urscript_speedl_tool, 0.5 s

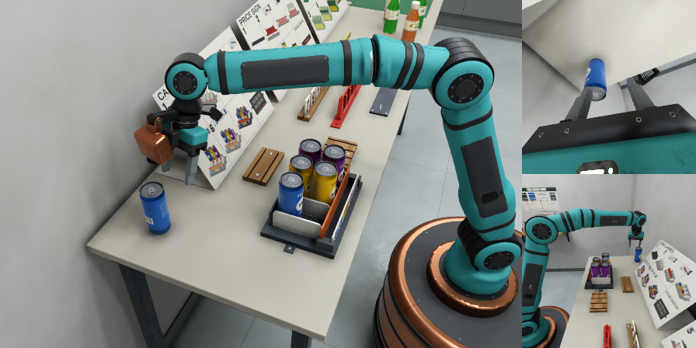R -192 689 772, -18 95 -24, 80 0 -60, 63. Camera 861, 0 67 74, 100 1 0

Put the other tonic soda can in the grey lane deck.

speedl(in_tool([-0.056, -0.072, 0.031, -0.09, 0.09, -0.31]), a=5)
rq_move(111)
